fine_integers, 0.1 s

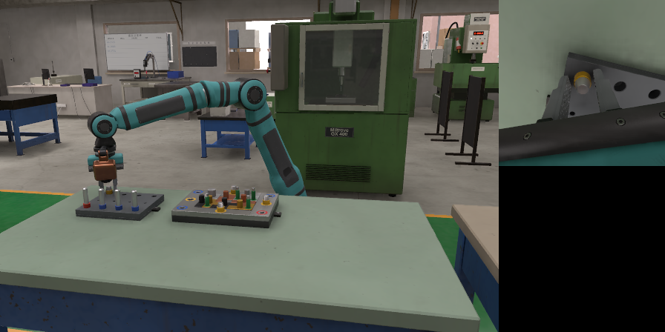R 666 -504 888, 0 0 -100, -61 80 0, 31. Camera 1772 459 1331, -90 -36 -26, -37 93 -1
66572,-50370,88817,10049,-29754,11,3149

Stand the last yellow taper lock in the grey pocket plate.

66603,-50378,88850,10051,-29757,19,1849
